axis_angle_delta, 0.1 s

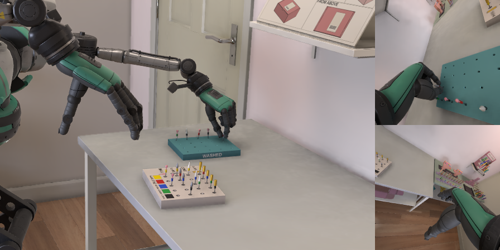R 370 -418 294, 0 0 -100, 100 0 0, 96, tips 15 -12 123, 21 106 124, 4 106 125, -13 107 122, -28 104 102. L 686 346 41, 22 1 -98, -70 70 -15, 0, tips 15 -38 125, 16 -57 125, 7 -44 73, -10 -40 65, -22 -39 59. Camera 438 -1421 614, 8 95 -30, 100 -7 4

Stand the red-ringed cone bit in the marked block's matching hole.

right position: 0.0 0.0 0.0
left position: 0.0 0.0 0.0; gripper: 0.3; thumb: 0.0 0.5 0.0; index: -0.1 -0.2 0.0; middle: 0.0 0.0 0.1; ring: 0.0 0.0 0.0; little: 0.0 0.0 0.0
